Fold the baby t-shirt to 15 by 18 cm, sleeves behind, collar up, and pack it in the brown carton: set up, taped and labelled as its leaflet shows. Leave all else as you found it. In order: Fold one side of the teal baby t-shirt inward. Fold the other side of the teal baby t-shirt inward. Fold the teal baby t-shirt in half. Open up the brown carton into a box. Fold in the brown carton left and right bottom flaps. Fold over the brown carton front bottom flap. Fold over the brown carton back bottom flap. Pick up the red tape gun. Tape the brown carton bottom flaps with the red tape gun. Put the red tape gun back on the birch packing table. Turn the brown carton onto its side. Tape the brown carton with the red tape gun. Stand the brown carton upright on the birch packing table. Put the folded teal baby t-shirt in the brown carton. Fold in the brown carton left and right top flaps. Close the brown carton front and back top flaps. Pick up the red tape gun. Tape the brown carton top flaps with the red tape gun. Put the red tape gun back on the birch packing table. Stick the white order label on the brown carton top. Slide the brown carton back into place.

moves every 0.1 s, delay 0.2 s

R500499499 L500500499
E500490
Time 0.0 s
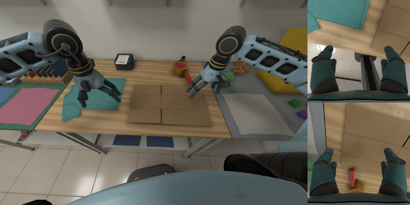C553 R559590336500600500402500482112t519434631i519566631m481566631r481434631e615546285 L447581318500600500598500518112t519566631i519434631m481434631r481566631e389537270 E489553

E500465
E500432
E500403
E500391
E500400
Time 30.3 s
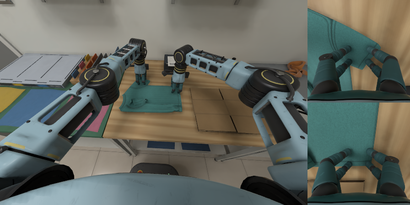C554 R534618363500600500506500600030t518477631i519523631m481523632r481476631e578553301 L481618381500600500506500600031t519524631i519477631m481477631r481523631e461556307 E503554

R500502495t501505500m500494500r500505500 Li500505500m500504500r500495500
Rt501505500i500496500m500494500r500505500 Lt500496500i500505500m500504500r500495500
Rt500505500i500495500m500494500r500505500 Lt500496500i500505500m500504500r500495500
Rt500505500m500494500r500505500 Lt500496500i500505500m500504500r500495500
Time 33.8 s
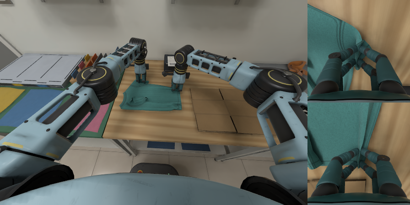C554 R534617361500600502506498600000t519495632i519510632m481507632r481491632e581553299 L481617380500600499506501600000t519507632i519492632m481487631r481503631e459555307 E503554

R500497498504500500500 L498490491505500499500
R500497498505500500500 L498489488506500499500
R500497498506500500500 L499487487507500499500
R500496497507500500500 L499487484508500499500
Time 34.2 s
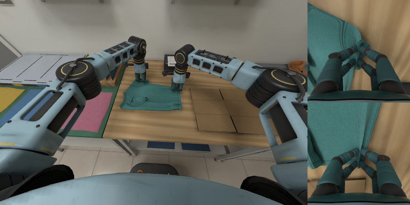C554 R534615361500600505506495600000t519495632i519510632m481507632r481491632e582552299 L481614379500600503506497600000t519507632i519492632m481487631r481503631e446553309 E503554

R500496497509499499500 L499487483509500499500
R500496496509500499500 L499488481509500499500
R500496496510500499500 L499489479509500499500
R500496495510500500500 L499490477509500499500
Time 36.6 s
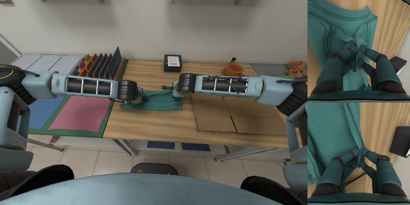C554 R533615354503582557505443582000t519495631i519510632m481507632r481492632e599551291 L479614344504582557505443582000t519507632i519492632m481487631r481503632e404548299 E503554

hold
hold
R500500500 L500500501
R500500501 L500500503
R500501502 L500500505
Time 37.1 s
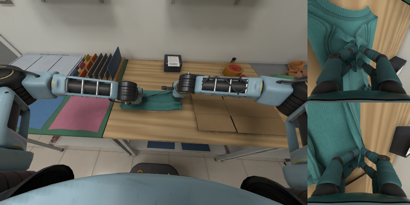C554 R533615354503582557505443582000t519495631i519511632m481507632r481492632e599551290 L479614344504582557505443582000t519507632i519492632m481487631r481503632e404549299 E503554

R500501502 L500499505
R501501502 L500499505
R501500502 L501499505
hold
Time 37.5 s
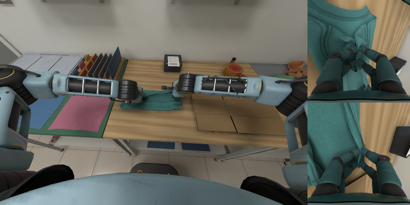C554 R533615355503582557505443582000t519495631i519511632m481507632r481492632e599551291 L479614346504582557505443582000t519507632i519492632m481487631r481503632e404549299 E503554

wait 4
R500499499t500526482i500460470 L499499499t500473482i500540470m500538474r500464470
R500498499t500517489i500470481m500470480r500528481 L499498499t500482488i500529480m500529483r500475480
R500497499t500496497i500494494m500496494r500504495 L500497499t500501497i500505495m500507496r500499495
R500497499t500482500i500512499m500515499r500486500 L500497499t500515499i500486499m500490500r500518499
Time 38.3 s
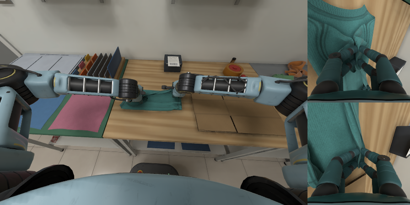C554 R534615355503582557505443582000t519495631i519511632m481507632r481492632e599552291 L479614347504582557505443582000t519507632i519492632m481487631r481503632e405549300 E503554

R500497499t500480501i500516500m500519499r500482500 L500497499t500517500i500482500m500487501r500521500
R500497498t500480501i500519501m500520500r500480501 L500497498t500516501i500481501m500485502r500522501
R500497498t500492500i500509500m500510500r500490500 L500497498t500507501i500491501m500492501r500510501
R500497498t500499500i500503500m500503500r500497500 L500497498t500501500m500497500r500502500
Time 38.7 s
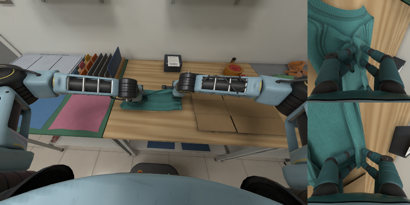C554 R534614355503582557505443582019t519481631i519517631m481516631r481483631e599551291 L479613347504582557505443582018t519518630i519484630m481483630r481515630e405549300 E503554

R500497499t500501500i500498500m500498500r500502500 L500497499t500499500
R500497499t500505499i500491498m500491498r500510498 L500497499
R500497499t500510497i500484495m500484495r500517495 L500497499
R500497498t500501500i500502500m500501500r500499500 L500497498
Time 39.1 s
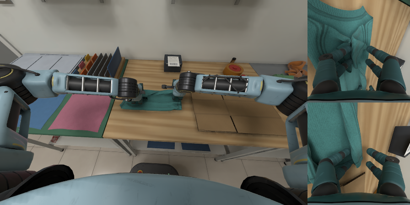C554 R534614355503582557505443582035t519474631i519525631m481526631r481474631e599551291 L479612347504582557505443582033t519525631i519475631m481476631r481525631e405548299 E503554

Rt500497501
R500498499
hold
hold
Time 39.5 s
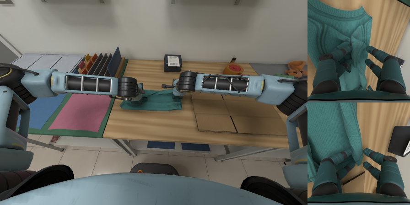C554 R534613355503582557505443582027t519477630i519520630m481520630r481480630e599551290 L479611347504582557505443582033t519524631i519475631m481476631r481524631e404548299 E503554

hold
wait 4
R499499494499500500500 L499497492498500500500
R499499489497500500500 L499495485495500500500
R499498484495500500500e501495500 L499492479493500500500
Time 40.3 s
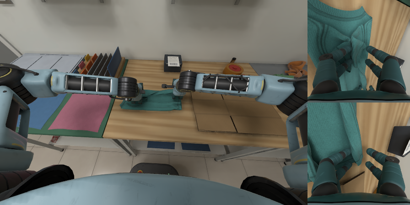C554 R534613355503582557505443582034t519475631i519525631m481525631r481475631e599551291 L479611347504582557505443582033t519524631i519475631m481476631r481524631e404548299 E503554

R499497482494500500500 L499490477491501501500
R500496482493499500500 L498487480490505501500
R500495483492498500500 L495485483489509502500
R501493485492495499500 L492481486489513503500
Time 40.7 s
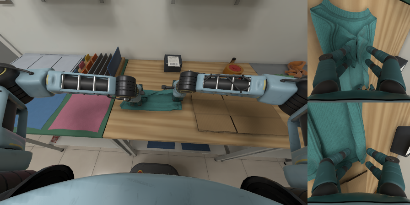C554 R533613351503585553505447584034t519475631i519525631m481525631r481475631e600550290 L479610341504585552505448585033t519524631i519475631m481476631r481524631e403547299 E503554

R502491487491493499500 L488478488488516503500
R505487489491491499500 L485476490487518503500e485487486
R507485490491490499500 L483477492487519503500e484487485
R509483491491489499500 L482480495488520503500
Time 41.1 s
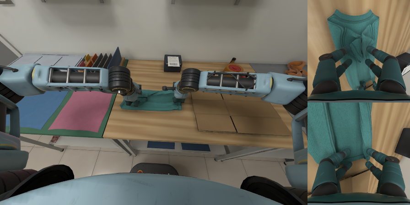C554 R533611346501589546501454589034t519475631i519525631m481525631r481475631e601548289 L476604336507591540517459590033t519524631i519475631m481476631r481524631e399544296 E503554

R511482491490488499500 L482485497490521504500
R512481492490488499500 L482488500493522504500
R513482492490488499500 L482491501495523504500
R514483491491488499500 L482492501497523505500
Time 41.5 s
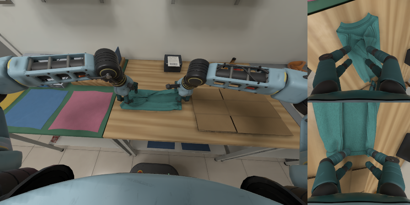C554 R536606343497593536489464593034t519475631i519525631m481525631r481475631e604545286 L471598334510596526538472588033t519524631i519475631m481475631r481524631e394540291 E503554

R515484489492488498500 L482493501497524505500
R516485488493488498500 L482494501497524505500
R517486487494488497500 L481494501497523505500
R519486487494488497500 L480495501497523505500
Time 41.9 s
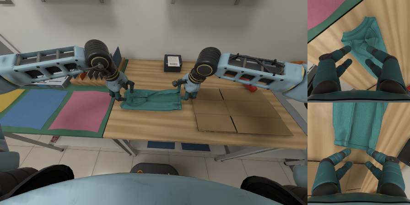C554 R540600340494596526476474593034t519475631i519525631m481525631r481475631e607543283 L465595335511598518561479576033t519524631i519475631m481475631r481524631e392540288 E503554

R521487487494488497500 L480495502498523505500
R522487486494488497500e509493488 L479495502497524504500
R524487486494488497500 L479495503497524504500
R526487485494488496500 L479496504497524505500
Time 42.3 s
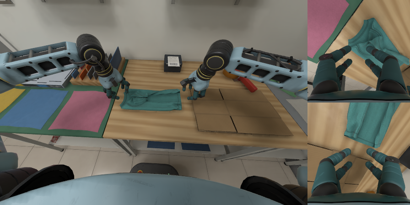C554 R546596336494598518463481591034t519475631i519525631m481525631r481475631e611542279 L459594335510599512580485558033t519524631i519475631m481475631r481524631e390541286 E503554

R527488485494488496500 L478496504498523505500
R528489485494489496500 L479497505498522505500
R528490485494489497500 L479497505498522504500
R527490485495490497500 L481498505498520504500
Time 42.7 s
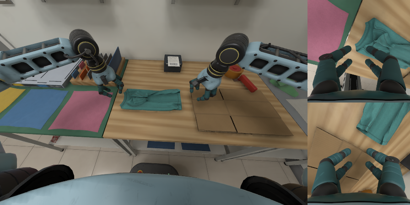C554 R554592331495599511450488586034t519475631i519525631m481525631r481475631e614541274 L452592337507600506593491535033t519524631i519475631m481475631r481524631e388541285 E503554

R526491486495490497500 L481498505498519504500
R524492487496492497500 L483499504498516504500
R522493489496493498500 L485499504498515503500e501498501
R518494490497494498500 L487499504498512503500e501497501
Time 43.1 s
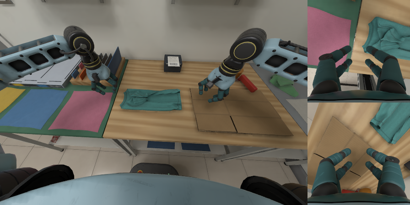C554 R563589326497600505440494580034t519475631i519525631m481525631r481475631e618541269 L445592339504600502599496512033t519524631i519475631m481475631r481524631e388541284 E503554

R515496492497495498500 L489499503499510502500e501498501
R510497494498496499500 L493499502500507502500e501499501
Le501499501
hold
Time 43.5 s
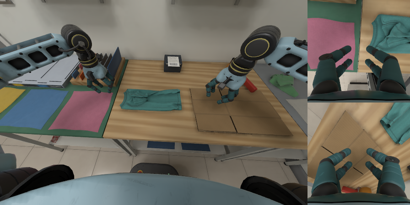C554 R570587323499600501434499575034t519475631i519525631m481525631r481475631e620541265 L440592340501600500600499497033t519524631i519475631m481475631r481524631e388541284 E503554

L500500499500500500500
hold
hold
B500496500
B500484500
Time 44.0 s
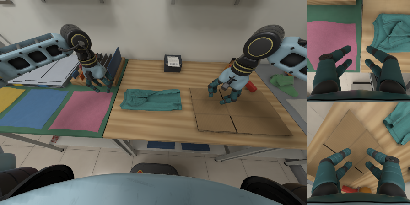C554 R571587322500600500432500574034t519475631i519525631m481525631r481475631e620541264 L439592341500600500600500494033t519524631i519475631m481475631r481524631e388541284 E503554

B500468499
B500455498
B500450498
L503498499 B500453499
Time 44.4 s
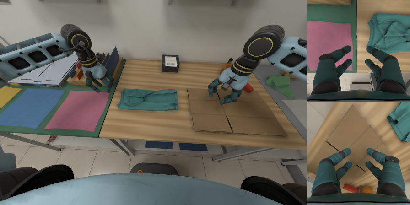C554 R572586322500600500432500574034t519475631i519525631m481525631r481475631e620541264 L440592340501600500600499494033t519524631i519475631m481475631r481524631e388541284 E503554

B500464499
R494498499500500499500 B500481499
hold
hold
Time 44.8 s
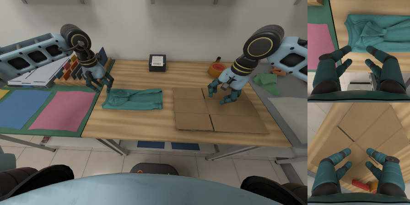C554 R570587322499600500432499574034t519475631i519525631m481525631r481475631e617541265 L439591341500600500600500494033t519524631i519475631m481475631r481524631e384541284 E503554

hold
hold
hold
hold
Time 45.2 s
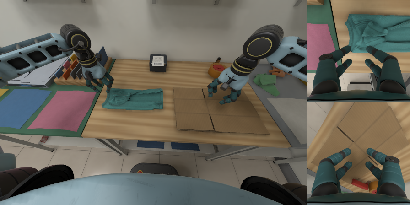C554 R571586322500600500433500574034t519475631i519525631m481525631r481475631e621541264 L440592341501600500600499494033t519524631i519475631m481475631r481524631e389541284 E503554

hold
hold
R495500503501498499500
R491502506502497499500
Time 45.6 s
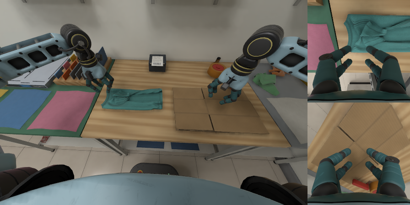C554 R571587322500600500433500574034t519475631i519525631m481525631r481475631e620541264 L439592341500600500600500494033t519524631i519475631m481475631r481524631e388541284 E503554

R486503511502495499500
R482504513503494499500
R478504517504492498500
R475505519504491497500
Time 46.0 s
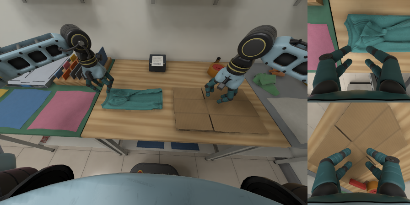C554 R568588325501600501430500571034t519475631i519525631m481525631r481475631e619541267 L439592341500600500600500494033t519524631i519475631m481475631r481524631e388541284 E503554

R472507521505489497500
R469508523505488497500
R467509525506488497500
R466509526506488497500
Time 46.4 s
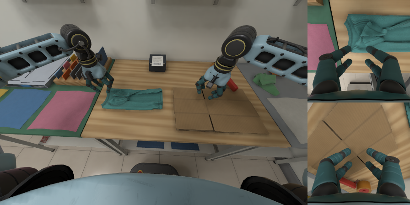C554 R560589332504600506423499563034t519475631i519525631m481525631r481475631e614540274 L439592341500600500600500494033t519524631i519475631m481475631r481524631e388541284 E503554

R465510526506487497500e473499527
R465511526506487497500e471498526
R465511526507487497500
R465511525507487497500
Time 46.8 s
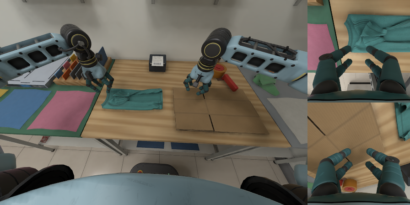C554 R549593340506599512415499552034t519475631i519525631m481525631r481475631e606541284 L439592340500600500600500494033t519524631i519475631m481475631r481524631e388541284 E503554

R465512525507487497500
R466512525506487497500
R465512526505487497500
R464512526504488498500
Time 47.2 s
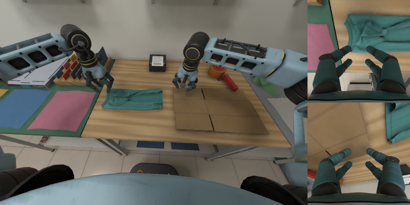C554 R538597349508598520408499539034t519475631i519525631m481525631r481475631e597541292 L439592340500600500600500494033t519524631i519475631m481475631r481524631e388541284 E503554

R462511528504489499500
R459512530502489500500
R458512531502490500500e449508516
R458512531501490501500
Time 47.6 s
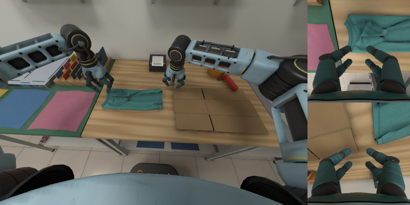C554 R526601358507597524404501526034t519475631i519525631m481525631r481475631e585543298 L439592340500600500600500494033t519524631i519475631m481475631r481524631e388541284 E503554

R461513529501490501500
R466514525501490501500
R474515519501491500500
R482516512502492500500
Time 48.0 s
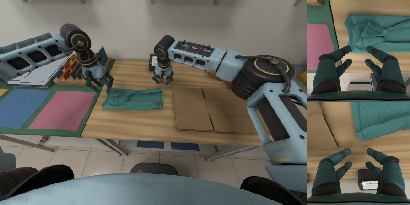C554 R513605369504597525401500515034t519475631i519525631m481525631r481475631e569546303 L439592340500600500600500494033t519524631i519475631m481475631r481524631e388541284 E503554

R490517506502494500500
R496518502501496501500
R500519499
R501519497
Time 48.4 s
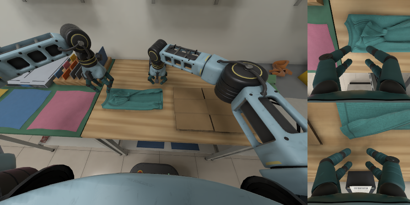C554 R506610373502597526400501507034t519475631i519525631m481525631r481475631e558550303 L440592340500600500600500494033t519524631i519475631m481475631r481524631e388541284 E503554

R501513497
R501507497
hold
hold
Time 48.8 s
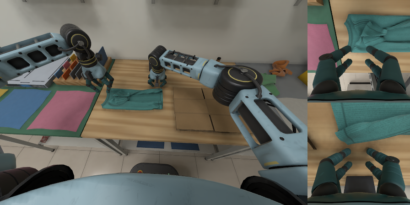C554 R506616373501597526400500506034t519475631i519525631m481525631r481475631e558553303 L439592340500600500600500494033t519524631i519475631m481475631r481524631e388541284 E503554

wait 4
R502499499
hold
hold
hold
R501499493
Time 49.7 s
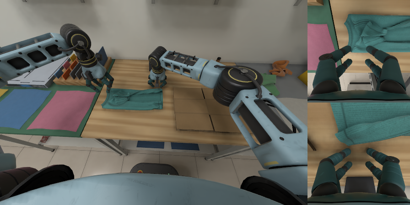C554 R506616373501597526400500506034t519475631i519525631m481525631r481475631e558553303 L439592340500600500600500494033t519524631i519475631m481475631r481524631e388541284 E503554

R501499487
R502498483
R502497482e513495500
R501494483e512492499
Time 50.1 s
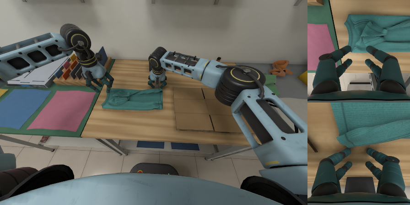C554 R506616371501597526400500506034t519475631i519525631m481525631r481475631e560553303 L439592340500600500600500494033t519524631i519475631m481475631r481524631e388541283 E503554

R500492484500499500500
R500492485
R500494484
R500496483
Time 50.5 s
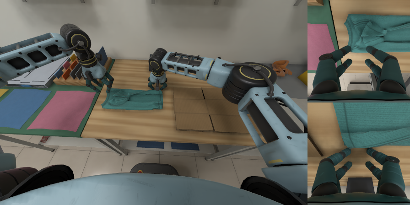C554 R506615366501596526400500505034t519475631i519525631m481525631r481475631e564551303 L439592340500600500600500494033t519524631i519475631m481475631r481524631e388541284 E503554

R500498482
R500499482
R501500481
R501500481
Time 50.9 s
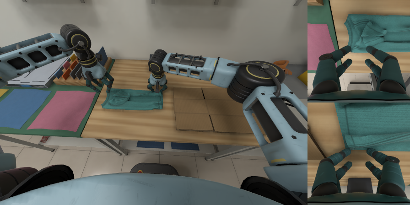C554 R506614360501596526400500505034t519475631i519525631m481525631r481475631e568549303 L439592340500600500600500494033t519524631i519475631m481475631r481524631e388541284 E503554

R500501481
R500502482
R500502483
R500500483
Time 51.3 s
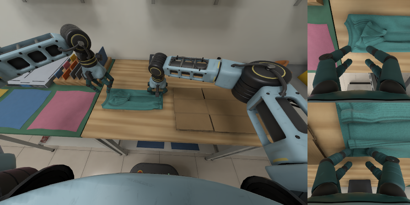C554 R506614355501596526400500505034t519475631i519525631m481525631r481475631e571549302 L439592340500600500600500494033t519524631i519475631m481475631r481524631e388541284 E503554

R500497484
R500492485
R500489487
R500491490e500492500
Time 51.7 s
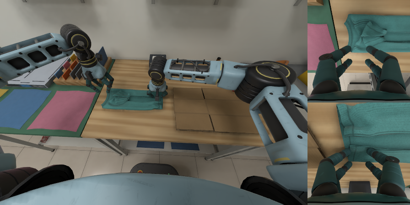C554 R505614350501596526400500505034t519475631i519525631m481525631r481475631e573549302 L439592340500600500600500494033t519524631i519475631m481475631r481524631e388541284 E503554

Re499493500
hold
R501499499
hold
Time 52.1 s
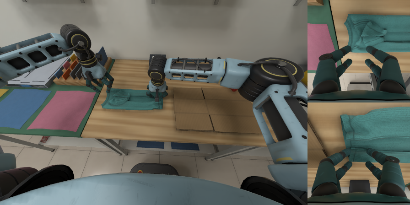C554 R505611347501596526400500505034t519475631i519525631m481525631r481475631e574546302 L439592340500600500600500494033t519524631i519475631m481475631r481524631e388541284 E503554

hold
R507493495
R514487489
R523480483500501500500
R530476478
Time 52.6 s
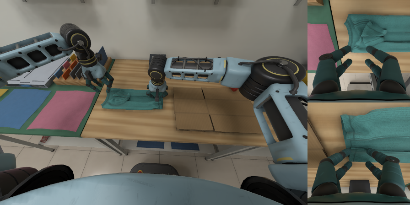C554 R506611347501597526400500505034t519475631i519525631m481525631r481475631e574546302 L439591340500600500600500494033t519524631i519475631m481475631r481524631e388541284 E503554

R537474475
R543474474
R547476474497500500500
R549479475493500500500
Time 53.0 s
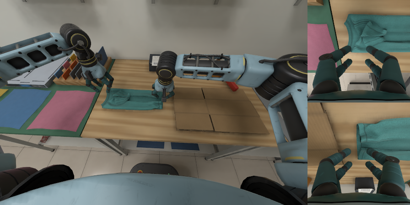C554 R514604341501596526400500506034t519475631i519525631m481525631r481475631e584542298 L439591340500600500600500494033t519524631i519475631m481475631r481524631e388541284 E503554

R551482475490500500500
R552484476489500500500
R555486477488500500500e537497468
R555487478488500500500
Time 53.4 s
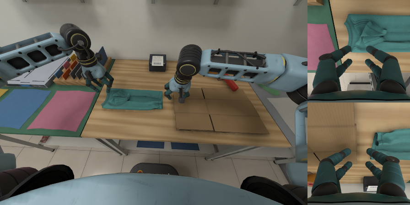C554 R529597333501598522400499505034t519475631i519525631m481525631r481475631e599540290 L439591340500600500600500494033t519524631i519475631m481475631r481524631e388541284 E503554

R555490480488500500500
R551492482489500500500
R544495485491500500500
R536497488493500499500
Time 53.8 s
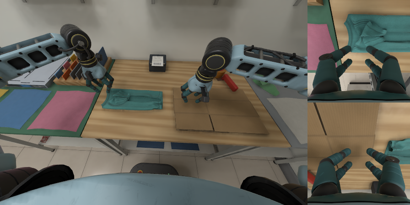C554 R546593325500600510400499505034t519475631i519525631m481525631r481475631e611540279 L439592340500600500600500494033t519524631i519475631m481475631r481524631e388541284 E503554

R523499492495500499500
R512499496
hold
hold
